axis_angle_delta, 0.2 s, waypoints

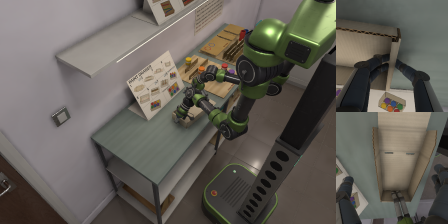R 518 10 948, -3 17 -98, -99 -15 0, 126, tips 0 -91 135, 12 90 136, -12 90 136. L 491 188 888, 24 -4 -97, -5 100 -5, 4, tips 0 10 145, 12 -11 146, -12 -12 146. Base. Camera -199 918 2062, 50 -46 -74, -69 -72 -2

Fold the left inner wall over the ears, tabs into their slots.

right position: 0.0 0.0 0.0; thumb: 0.0 0.0 0.0; index: 0.0 0.1 -0.1; middle: 0.0 0.0 0.0
left position: 0.0 -0.3 0.0; rotation: 0.00 0.01 1.00 5.5; gripper: 0.0; thumb: 0.0 -1.4 -0.7; index: 0.0 1.0 -0.4; middle: 0.0 1.3 -0.5
base: 0.0 0.0 0.0
